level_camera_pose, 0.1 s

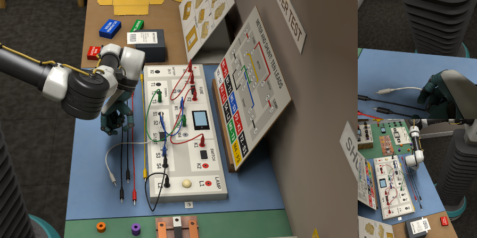R -137 1044 1011, 36 72 -60, -90 44 -1, 8, tips 18 30 106, 18 64 107, 6 43 74, -10 40 67, -21 39 60. Base. Camera 1131, 2 69 72, 100 -3 0
R466761503536572440410544499008t500500500i500500500m500500500r500500500l500500500 B500500500

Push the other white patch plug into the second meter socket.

R463765498533576444406531487008i500500499m499500500
